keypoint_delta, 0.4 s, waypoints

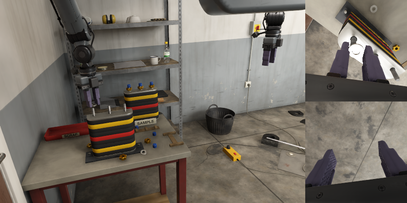R 580 225 1074, 0 100 0, 71 0 71, 76. L -270 311 835, 0 100 0, 71 0 70, 26. Base. Camera 573, -2 36 93, 100 5 0

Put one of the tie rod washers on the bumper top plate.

R501499499499501502498500503 L496505497480500481517500517 B500500500
